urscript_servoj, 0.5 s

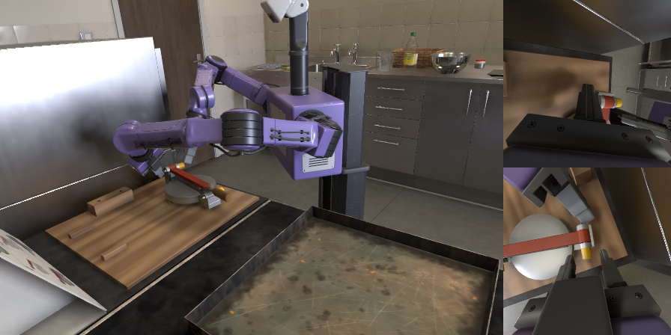R joints 124 26 75 114 -67 -74 80, 464 27 90, 42 24 -88, 50 -87 0, 46. L joints 112 32 64 78 126 83 -47, 548 63 64, -19 -59 -78, -74 -43 51, 0. Torso joints 595. Base. Camera 422 1120 489, -15 -91 -39, -98 19 -6
servoj([2.1583, 0.4486, 1.3029, 1.9905, -1.1617, -1.2862, 1.4041]) # right
rq_move(130) # right
servoj([1.9618, 0.5616, 1.1185, 1.3600, 2.1965, 1.4441, -0.8188]) # left
rq_move(255) # left
set_torso([0.595])
set_base([0.000, 0.000, 0.0000])

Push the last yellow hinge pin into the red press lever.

servoj([2.2939, 0.5095, 1.4009, 1.9817, -0.9158, -1.4305, 1.3701]) # right
servoj([2.0866, 0.6329, 1.1200, 1.3559, 2.1796, 1.6350, -0.8718]) # left
rq_move(157) # left
set_base([0.000, 0.000, 0.0002])
